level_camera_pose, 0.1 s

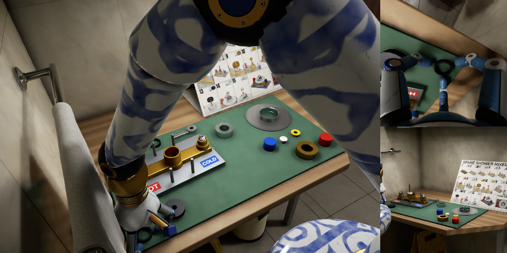R -137 558 306, -3 100 0, -93 -2 -36, 47, tips 0 -31 132, 27 16 132, -27 16 133. Camera 566, -4 64 77, 100 6 0
R466640327497600500407498464047t500500500i500500500m500500500

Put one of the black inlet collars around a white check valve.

R466640327497600500407497463047
